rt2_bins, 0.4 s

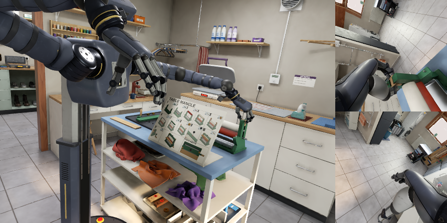R 392 -444 416, 0 0 -100, 100 0 0, 96, tips 15 -12 123, 21 106 124, 4 106 125, -13 107 122, -28 104 102. L 717 385 198, 23 35 -91, -86 51 -2, 24, tips 15 -28 124, 25 -66 125, 7 -67 125, -10 -43 56, -22 -41 51. Base. Camera 579 -872 499, -24 94 -24, 96 27 10

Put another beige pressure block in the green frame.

0 128 128 128 128 128 128 0 128 128 128 128 128 128 128 128 128 128 128 128 128 128 128 128 128 111 128 128 128 231 128 128 128 128 128 128 128 128 128 128 128 128 128 128 128 128 128 128
